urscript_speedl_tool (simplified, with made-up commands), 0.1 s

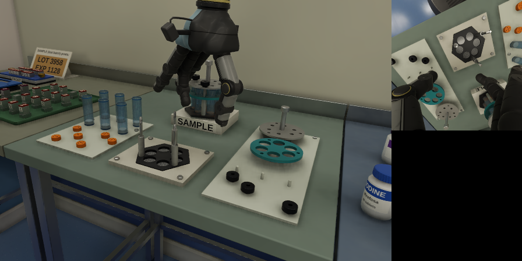R 21 171 564, -5 100 3, -62 -5 79, 88, tips 0 -56 176, 30 119 162, 0 55 178, -30 123 159. Camera 295, 2 37 93, 100 -4 0

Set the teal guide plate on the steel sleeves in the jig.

speedl(in_tool([-0.184, -0.132, 0.026, 0.06, 0.02, -0.28]), a=5)
rq_move(72)
set_thumb([0.000, -0.038, 0.001])
set_index([0.000, 0.019, -0.015])
set_middle([0.000, 0.037, 0.000])
set_ring([0.000, 0.000, 0.000])
